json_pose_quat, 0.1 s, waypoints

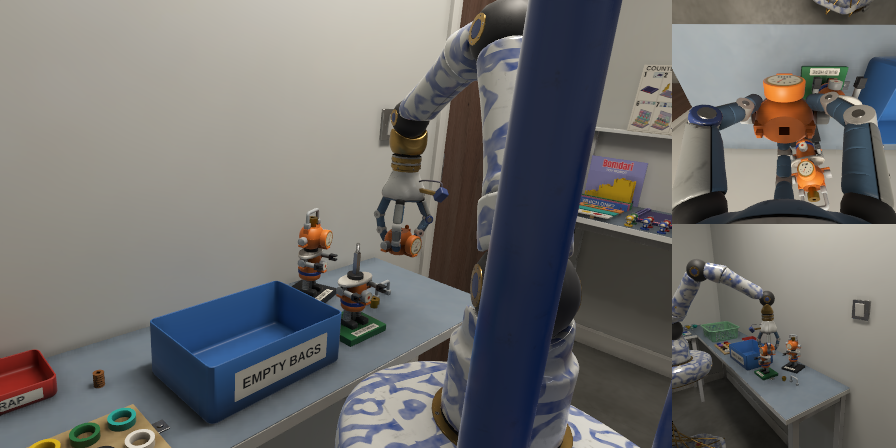R 523 -163 990, 0 -1 -100, 21 98 -1, 54, tips 0 -36 146, 32 18 146, -29 17 146. Base. Camera -282 422 1305, 85 -45 -28, -46 -89 6
{"arm": {"position": [0.523, -0.163, 0.990], "rotation": [0.002, -0.107, -0.994, 0.006], "gripper": 0.054, "thumb": [0.000, -0.036, 0.146], "index": [0.032, 0.018, 0.146], "middle": [-0.029, 0.017, 0.146]}, "base": [0.000, 0.000, 0.000]}

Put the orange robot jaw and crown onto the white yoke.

{"arm": {"position": [0.522, -0.119, 1.023], "rotation": [0.003, -0.115, -0.993, 0.005], "gripper": 0.040, "thumb": [0.000, -0.027, 0.144], "index": [0.020, 0.011, 0.142], "middle": [-0.017, 0.010, 0.142]}, "base": [0.000, 0.001, 0.000]}
